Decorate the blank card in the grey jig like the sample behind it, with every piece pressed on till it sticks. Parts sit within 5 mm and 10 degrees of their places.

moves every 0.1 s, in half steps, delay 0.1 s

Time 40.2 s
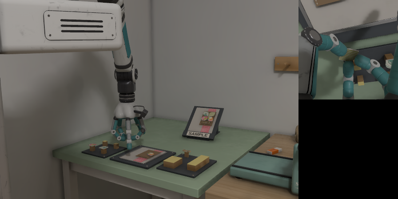C511 R482595547500600500406500535019t500483633i603467638m511515633r490514633l398467638e470453484

R554500467500566500500
R554498467500564498500
R552498469500564498500
R550500467500564500500
R548500469500560500500
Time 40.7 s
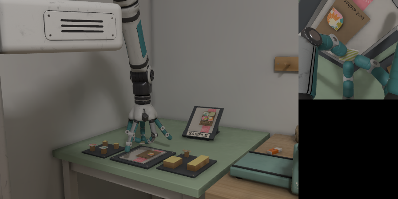C511 R496596539500600500440500580019t500483633i603467638m511515633r490514633l398467638e477450482

R542502475500552500500
R528514482500536500500
R514524488500518500500
R504518494500506500500
hold
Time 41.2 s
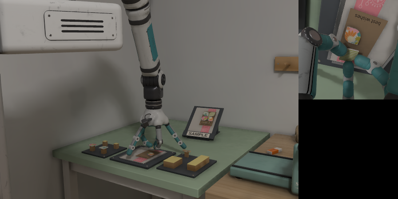C511 R504600534500600500471500596019t500483633i603467638m511515633r490514633l398467638e483452480

hold
hold
R502506498
R502514498
R502514498
R502510498
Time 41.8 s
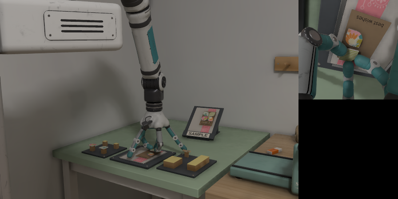C511 R504602534500600500471500596019t500483633i603467638m511515633r490514633l398467638e484455480

R500506498
R500504498t500501499m499498498r501499499l496499497
Rt500501500m500499500l499500499
R500498498t500500501m500501500r500501500l499500500
R498496498t500499500r499501500
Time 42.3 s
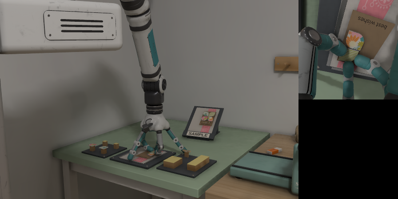C511 R504603535500600500471500596019t500482633i603467638m511514633r490514633l398467639e484457480

Rm501502501
Rt500498499m501502500r498502500l500499500
Rt500497500i505498496m502503500r498503500l495498496
Ri507498494l493498494
Ri508498493m501501500
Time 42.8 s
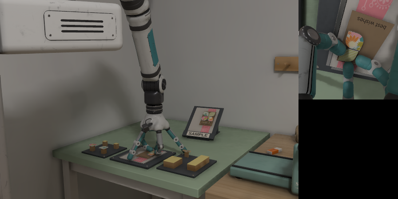C511 R504603535500600500471500596025t500480632i605466636m512517633r488517633l395466636e484456480

R500496496t500498500i506498495m501501500r499501500l496499497
R500482496t500497500m502502500r498503500l496499497
R496466498t500497500i502499498r498502500
R474458506l496499496
R446460511500504500500
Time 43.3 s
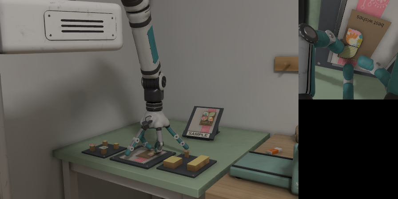C511 R503599535500600500471500596032t500476633i612463630m514519633r486519633l391465633e482451480

R414474521500508500500l496499496
R390488527500508500500
R380496529500510500500l496499496
R380496529500510500500
R380496527500510500500
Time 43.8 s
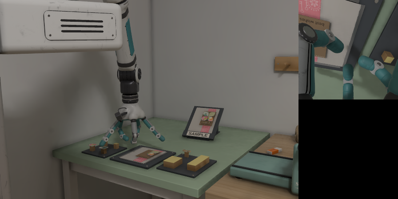C511 R480594541500600500477500597032t500476633i613463629m515520633r486519633l391465633e469448484

R382494527500510502500
R394496525500508502500
R410498521502508500500
R436504513
R462508508500502502500l494498494
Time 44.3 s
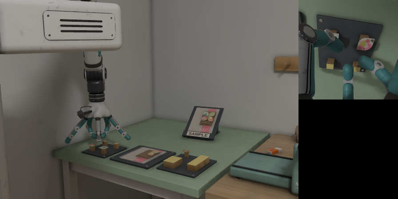C511 R449594549501600500486500599033t500476633i613463629m515520633r486519633l392465633e450451486

R486506502
R496500500l496498496
Rl496498496
hold
R500500498
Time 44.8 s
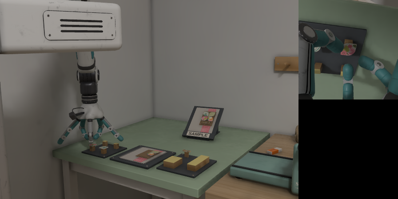C511 R444596550500600500487500599033t500476633i613463629m515520633r486519633l389464631e448453486

R500508498
R502516498
R500518500l499500499
R500514500
R500508498
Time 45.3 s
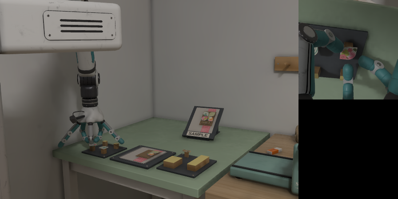C511 R444599551500600500487500599033t500476633i613463629m515520633r486519633l388464630e448457486

R500500498
hold
Rt500502500m499498500r501499500
Rt500505500m496496500r503496500
Rt500508500m495493500r505493500
Rt500510500m495494500r506491500
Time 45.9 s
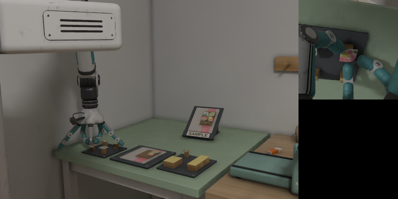C511 R444600551500600500487500599027t500479633i613463629m513517633r487517633l389464631e448458486

Rt500504500r503496500
Rt500501499m499499499r501499499
Rt500502497i497501503m499498498r502498497l501500500
Ri496501504l502501502
Ri495502504l502501502
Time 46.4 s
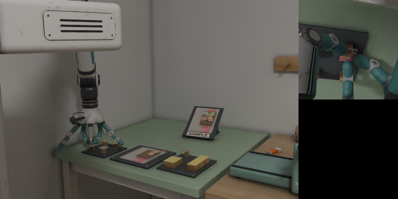C511 R444600551500600500487500599019t500482633i611464631m510514633r490514633l392465633e448458486

Ri494502505l501500501
Ri494502504l501500501
Ri495502504
hold
hold
